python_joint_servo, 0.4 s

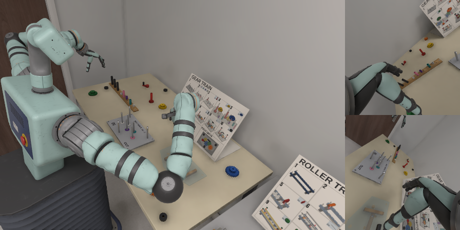R joints 31 76 4 118 129 -97 15, 434 -299 213, 0 0 -100, 57 82 0, 81, tips 13 -10 103, 18 89 104, 3 90 105. L joints 47 103 -14 133 111 -87 81, 423 302 263, 0 0 -100, -100 0 0, 81, tips 13 10 103, 18 -89 104, 3 -89 105. Torso joints 204. Base. Camera -132 -780 807, 61 53 -59, 69 -72 7
right.servo_j([0.534, 1.324, 0.076, 2.054, 2.251, -1.699, 0.258])
right.gripper.move(0.081)
right.move_thumb(0.013, -0.010, 0.103)
right.move_index(0.018, 0.089, 0.104)
right.move_middle(0.003, 0.090, 0.105)
left.servo_j([0.813, 1.806, -0.236, 2.329, 1.935, -1.526, 1.420])
left.gripper.move(0.081)
left.move_thumb(0.013, 0.010, 0.103)
left.move_index(0.018, -0.089, 0.104)
left.move_middle(0.003, -0.089, 0.105)
torso.move(0.204)
base.move(0.000, 0.000, 0.000)

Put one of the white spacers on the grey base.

right.servo_j([0.547, 1.320, 0.062, 2.048, 2.247, -1.700, 0.259])
left.servo_j([0.809, 1.802, -0.239, 2.321, 1.930, -1.523, 1.411])
base.move(-0.028, -0.015, -0.177)
